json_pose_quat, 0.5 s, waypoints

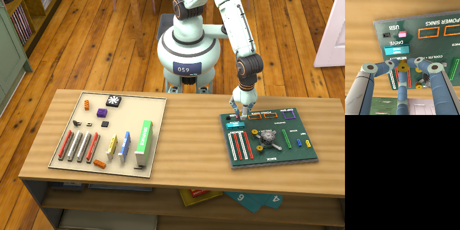R 485 246 110, 0 0 -100, 45 89 0, 19, tips 0 -17 146, 16 9 146, -15 9 146. Base. Camera 1474 85 1176, -67 -9 -74, -8 100 -4
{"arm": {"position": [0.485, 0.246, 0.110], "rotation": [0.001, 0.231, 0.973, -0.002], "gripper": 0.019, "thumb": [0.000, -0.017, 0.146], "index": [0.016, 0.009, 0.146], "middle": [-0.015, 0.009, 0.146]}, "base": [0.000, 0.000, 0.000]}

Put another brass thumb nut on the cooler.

{"arm": {"position": [0.515, 0.374, 0.108], "rotation": [0.001, 0.130, 0.992, -0.003], "gripper": 0.004, "thumb": [0.000, -0.010, 0.144], "index": [0.008, 0.005, 0.142], "middle": [-0.008, 0.005, 0.143]}}
